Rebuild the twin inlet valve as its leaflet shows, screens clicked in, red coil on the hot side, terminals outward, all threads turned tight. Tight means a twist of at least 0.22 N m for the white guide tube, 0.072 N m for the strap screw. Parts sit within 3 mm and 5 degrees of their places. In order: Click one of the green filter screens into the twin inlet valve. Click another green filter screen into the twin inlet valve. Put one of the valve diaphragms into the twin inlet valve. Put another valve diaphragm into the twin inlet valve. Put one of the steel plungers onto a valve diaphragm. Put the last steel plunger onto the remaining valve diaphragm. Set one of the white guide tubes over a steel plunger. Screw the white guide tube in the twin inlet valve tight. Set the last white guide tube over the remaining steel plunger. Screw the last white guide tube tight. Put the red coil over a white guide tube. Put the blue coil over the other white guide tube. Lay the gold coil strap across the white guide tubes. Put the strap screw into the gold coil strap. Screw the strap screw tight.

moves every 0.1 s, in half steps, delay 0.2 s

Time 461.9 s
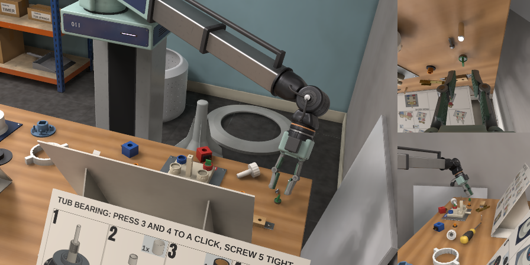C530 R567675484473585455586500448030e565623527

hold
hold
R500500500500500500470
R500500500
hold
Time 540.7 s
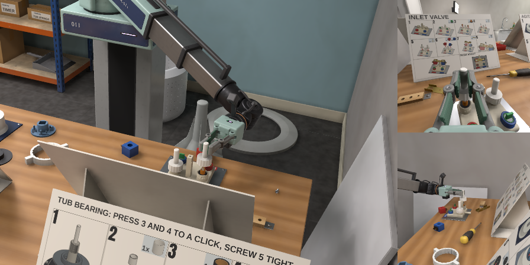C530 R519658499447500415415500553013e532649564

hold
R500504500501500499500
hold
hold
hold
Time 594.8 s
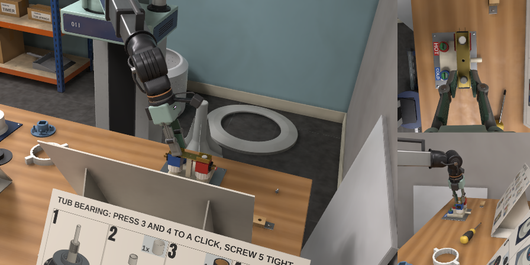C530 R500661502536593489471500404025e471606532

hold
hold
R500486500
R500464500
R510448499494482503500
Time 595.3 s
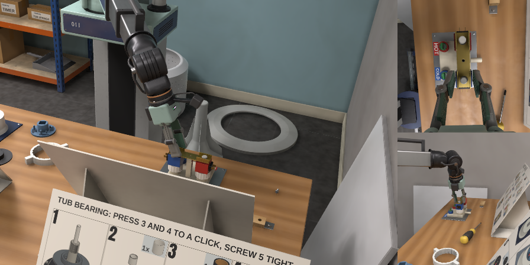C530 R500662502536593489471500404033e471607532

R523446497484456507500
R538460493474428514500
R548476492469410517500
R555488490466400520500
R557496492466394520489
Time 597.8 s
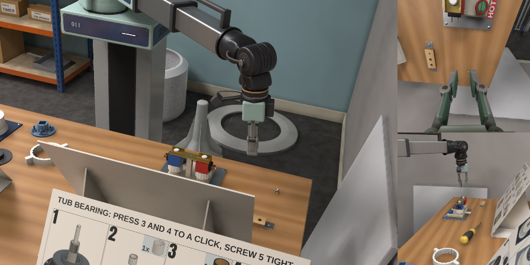C530 R549652494509599494502506600022e531596518

R557500492496384516500
R558502490497384514500
R557522492500388514500
R552552493500394514500
R542582495500416511500
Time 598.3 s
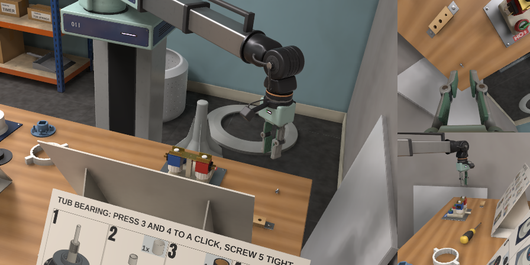C530 R560652492503600495430505571022e545596515

R528598494500444506500
R514592497500470503500
R506574500
R501548501
R500526500500498500500
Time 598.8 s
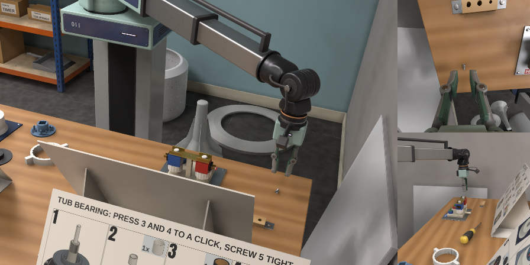C530 R567668491499600495405500532022e552611513

hold
R500504500
hold
hold
R499512501500506500500
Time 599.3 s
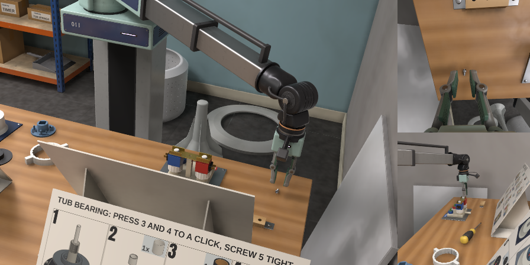C530 R567673492499600495405500530022e552614513

R499524501500512500500
R497540503500516500500
R496546501500516500500
R497544500
R497538500
R500526500
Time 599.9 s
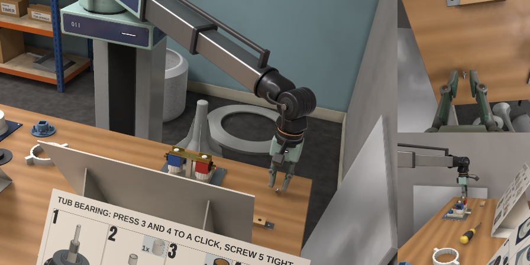C530 R567679492498600496407500538022e552619514

hold
hold
R500500500500500500478
hold
hold
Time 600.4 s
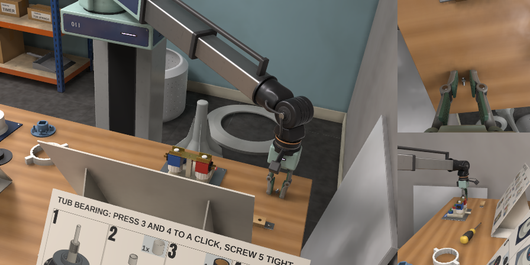C530 R567683492498600496408500539022e552622514

hold
hold
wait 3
R500476500
R500448500
R500410500
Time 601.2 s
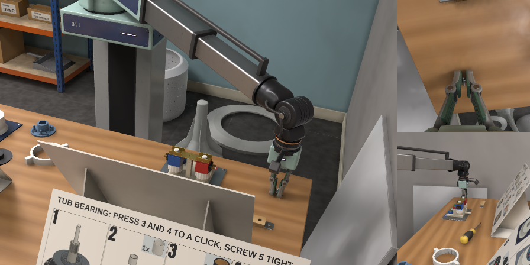C530 R567683492498600496408500539008e552622514

R496386501497500500500
R477376503486498506500
R452380508469498511500
R418406514446496520500
R387436519426496525500
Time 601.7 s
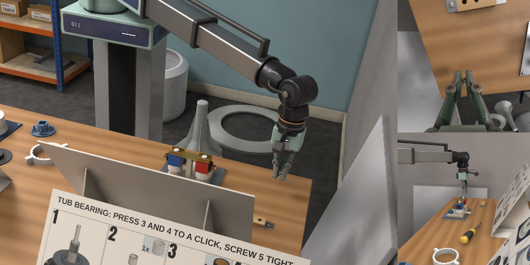C530 R566666492498600494408501539008e551608515

R367464522414494529500
R357480523407492531500
R356488525404492534500
R357490526404492536500
R357492526404494536500
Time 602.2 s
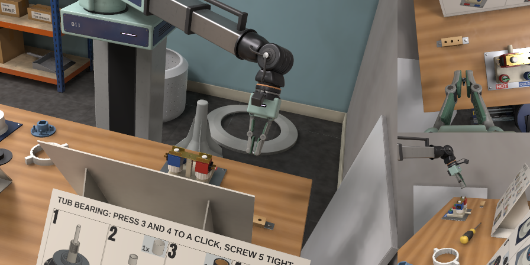C530 R545653495484585450407503535008e537604542

R361496528407496536500
R380508526418496531500
R404520522433496527500
R439532515458496517500
R469536508477498508500
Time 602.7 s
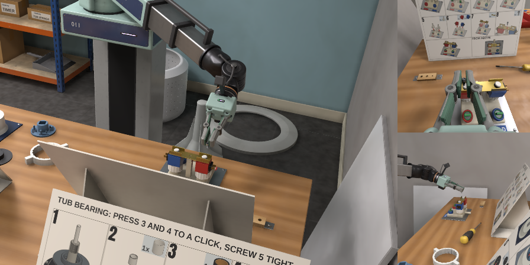C530 R514652500471528408405501530008e513633572

R490528504
hold
hold
hold
hold
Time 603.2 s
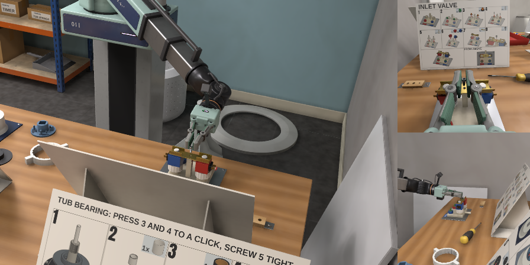C530 R509658502471513405404500529008e510642574

R500504500
R500508500499500501500
R500512500
R500514500
R500514500
R500516500
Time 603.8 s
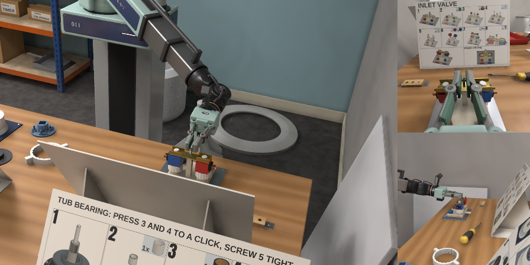C530 R509659502471513405404500529008e510643574

R500516500
R500516500
R500512500
R500508500
hold
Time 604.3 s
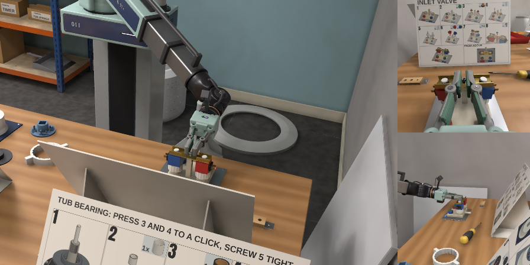C530 R509662502471512405404500529008e510646573

hold
hold
R500502500500500500510
R500502500500500500504
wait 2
R500500500507500499500
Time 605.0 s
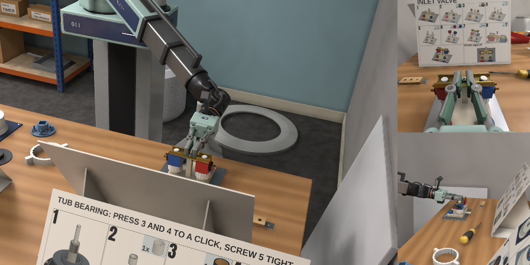C530 R509662502471512405404500529012e510646573

R499498499523500494500
R499494496541500487500
R497490494562498480500
R497488494578496476500
R499488496586490476500
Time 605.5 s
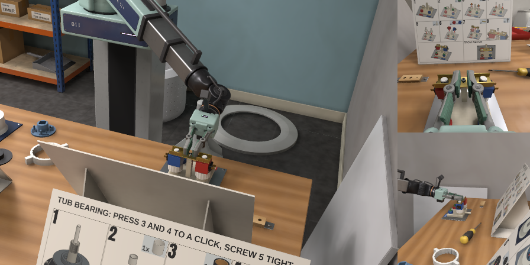C530 R509662502471521407404499529012e510641572

R500490497591484475500
R500494497595476479500
R501496496599466481500
R501496496598456488500
R501496496593446492500
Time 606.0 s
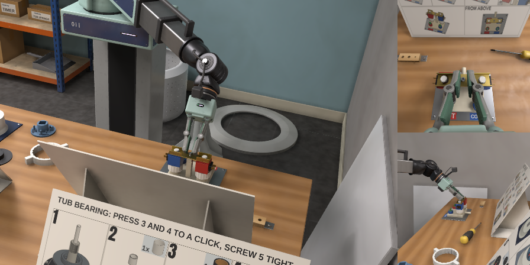C530 R508660500485577437402498521012e501611554

R503496497581444496500
R503496497566446502500
R501498499551456503500
R499500499535466504500
R499500499523478503500
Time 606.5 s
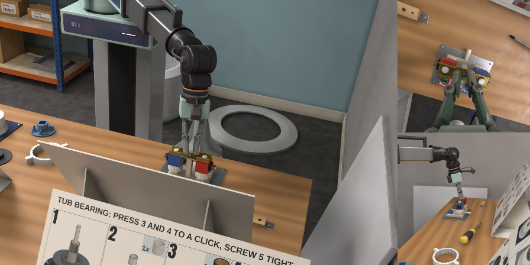C530 R508660500501599487401499485012e496602528

hold
hold
hold
hold
R500508500
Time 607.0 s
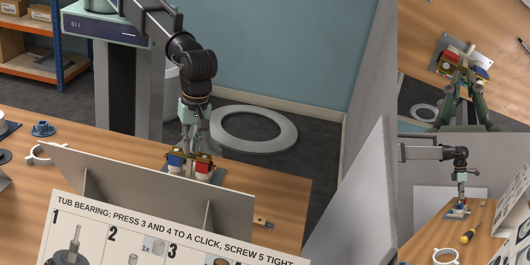C530 R508660499500600500404500473012e497602522

R500516500
R500516500
hold
hold
R500502500500500500488
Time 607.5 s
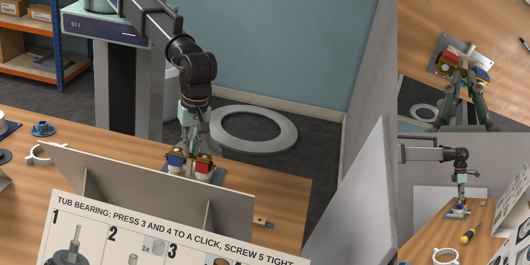C530 R508662499500600500404500473012e497603522

hold
hold
hold
R500500500500508500500
R500500500500550500500
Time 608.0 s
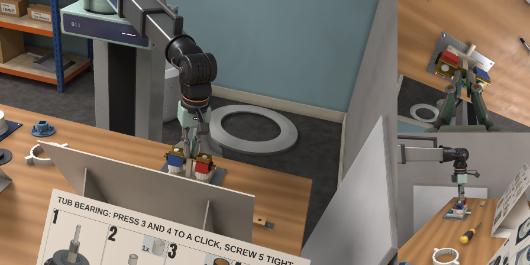C530 R508662499500600500404500473008e497604522

R500500500500598500500
R500502500500636500500
R500502500500652500500
R500502500500658500500
R500502500500660500500
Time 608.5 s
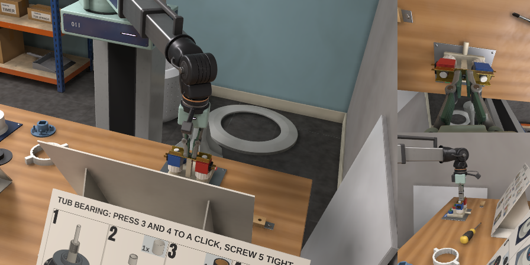C530 R508662499500600500406500534008e497604522

R500502500501660501500
R500500500500662500500
R499500501500662500500
R499502501500662500500
R499502501500660500500
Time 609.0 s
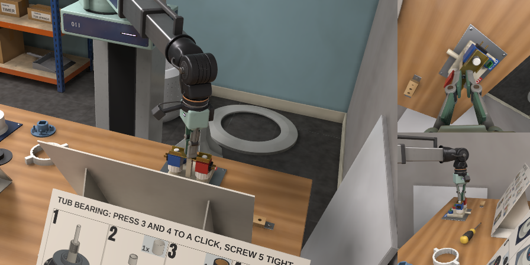C530 R508662499500600500487500599008e497604522

R500502500500660500500
R500502500500660500500
R500502500500662500500
R499502501500662500500
R499502501500662500500
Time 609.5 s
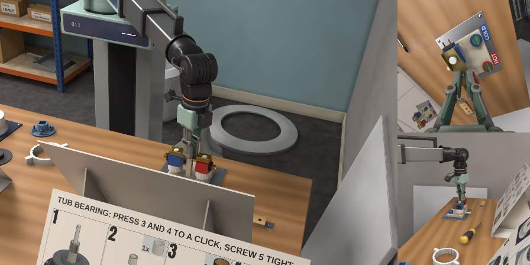C530 R508662499500600500583500556008e497604522

R499502501500662500500
R499502501500660500500
R499502501500660500500
R499502501500660500500
R499502501500662500500
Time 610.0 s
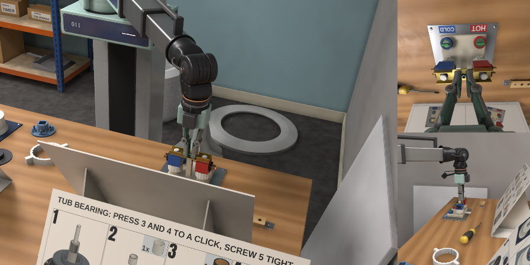C530 R508662499500600500588500452008e497604522

R500502500500662500500
R499502501500662500500
R499502501500662500500
R499502501500662500500
R499502501500656500500
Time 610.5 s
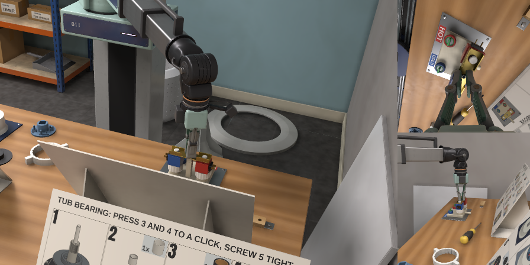C530 R508662499500600500496500400008e497604522

R499502501500632500500
R499502501500600500500
R499500501500560500500
hold
hold
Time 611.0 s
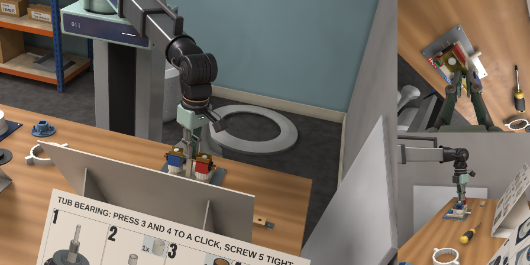C530 R508662499500600500425500434008e497604522

hold
hold
hold
R499500501500500500510
R499500501500500500504
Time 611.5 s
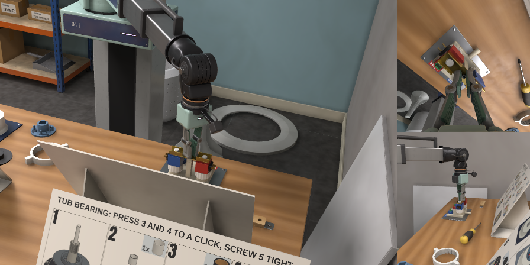C530 R508662499500600500419500441008e497604522

hold
hold
hold
hold
R501500499500472500500
R501500499500426500500
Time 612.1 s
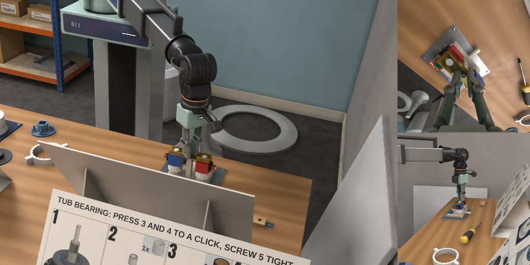C530 R508662500500600500419500441012e497604522

R501500499500382500500
R500500500500354500500
R500500500500344500500
R500500500500340500500
R500500500500340500500
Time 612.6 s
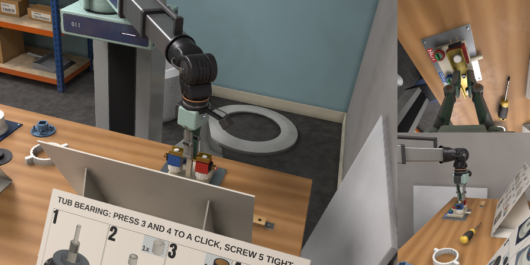C530 R508662499500600500458500409012e497604522

R500500500500338500500
R500500500500338500500
R500500500500338500500
R500500500500340500500
R500500500500340500500
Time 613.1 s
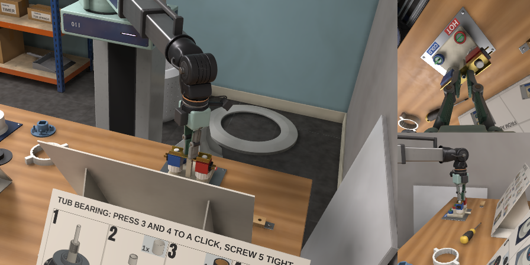C530 R508662499500600500562500421012e497604522

R500500500501340501500
R500500500501338501500
R500500500500338500500
R500500500500338500500
R500500500500338500500
